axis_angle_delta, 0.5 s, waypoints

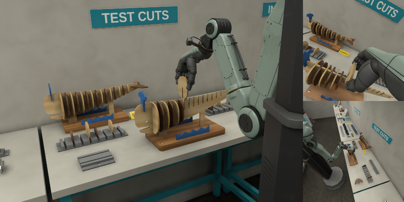R 476 226 1035, -3 21 -98, 94 34 4, 60, tips 20 16 149, 27 103 150, 5 88 148, -16 91 146. Base. Camera -574 341 1307, 95 2 -31, 1 -100 -5

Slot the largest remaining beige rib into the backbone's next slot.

position: 0.0 0.0 -4.2; gripper: 4.5; thumb: 0.2 2.4 -0.3; index: 0.0 -2.4 -0.2; ring: 0.0 0.0 0.0
base: 0.0 0.0 0.0
